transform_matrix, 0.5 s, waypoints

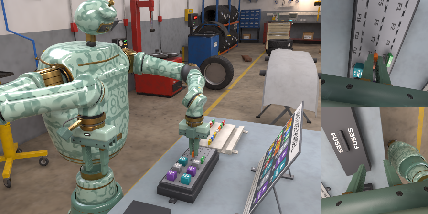R 355 -384 222, -1 0 -100, -100 -7 1, 40. L 474 44 88, 0 0 -100, 100 1 0, 7. Base. Camera 819 -911 618, -43 84 -32, 90 45 -3
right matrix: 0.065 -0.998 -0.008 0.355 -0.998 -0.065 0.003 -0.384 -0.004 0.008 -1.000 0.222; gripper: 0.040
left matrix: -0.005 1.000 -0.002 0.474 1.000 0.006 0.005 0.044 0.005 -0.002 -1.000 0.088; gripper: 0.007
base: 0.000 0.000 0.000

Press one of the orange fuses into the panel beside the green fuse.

right matrix: 0.065 -0.998 -0.008 0.355 -0.998 -0.065 0.003 -0.383 -0.003 0.008 -1.000 0.222
left matrix: -0.011 1.000 -0.006 0.474 1.000 0.011 0.011 0.044 0.011 -0.006 -1.000 0.077; gripper: 0.000
base: 0.000 0.000 -0.001
